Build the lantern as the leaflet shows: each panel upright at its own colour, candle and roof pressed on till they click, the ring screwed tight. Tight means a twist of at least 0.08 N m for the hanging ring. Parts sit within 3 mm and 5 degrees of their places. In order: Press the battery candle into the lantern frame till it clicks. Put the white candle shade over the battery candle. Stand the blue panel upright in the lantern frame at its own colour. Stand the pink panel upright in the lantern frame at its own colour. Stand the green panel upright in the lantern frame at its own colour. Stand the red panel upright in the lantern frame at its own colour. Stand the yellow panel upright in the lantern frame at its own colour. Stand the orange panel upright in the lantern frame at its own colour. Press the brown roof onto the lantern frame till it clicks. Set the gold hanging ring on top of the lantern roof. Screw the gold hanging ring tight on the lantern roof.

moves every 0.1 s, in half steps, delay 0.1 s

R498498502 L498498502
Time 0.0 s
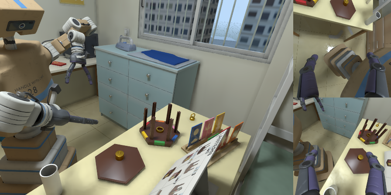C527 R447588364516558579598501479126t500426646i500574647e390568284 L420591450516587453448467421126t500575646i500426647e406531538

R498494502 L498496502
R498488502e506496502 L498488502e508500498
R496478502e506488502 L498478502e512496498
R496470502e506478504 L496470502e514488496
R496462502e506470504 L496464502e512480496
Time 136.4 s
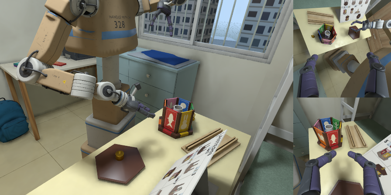C527 R510601401576555535543498410030t500477645i500523646e407558388 L523522486494587451420467450126t500575646i500426647e550475566

B504514418
B504514423
B504513426
B504513429
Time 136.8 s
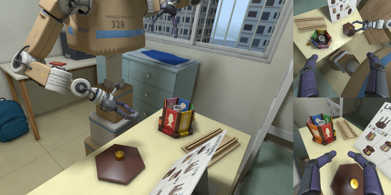C527 R492601395582555517522498402030t500477645i500523646e389558407 L525522474483587454411467470126t500575646i500426647e570475546

B504512433
B503511440
B503509447
B503509452
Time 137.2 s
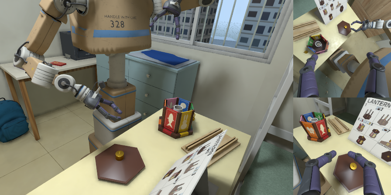C527 R476601393584555500501498400030t500477645i500523646e376558428 L524522464474587458406467489126t500575646i500426647e584475522

B502507459
B501506467
B501505474
B501504481
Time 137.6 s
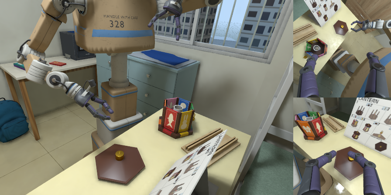C527 R469601393583555492492498400030t500477645i500523646e373558436 L523522459470587461406467498126t500575646i500426647e588475512

B501502488
hold
hold
hold
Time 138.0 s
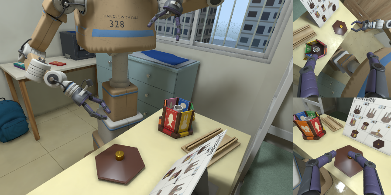C527 R466601393583555489489498401030t500477645i500523646e371558440 L523522458469587462406467500126t500575646i500426647e590475508

hold
hold
R510508498500498500500
R520520490500496500500
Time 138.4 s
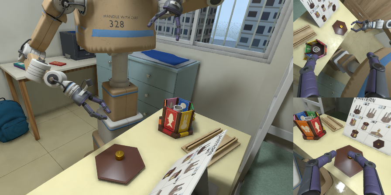C527 R466601393583555490489498401030t500477645i500523646e371558440 L523522458469587461406467500126t500575646i500426647e589475508

R524540476500498502500
R524558464502502502500
R524570456502506502500
R522572454502506504500
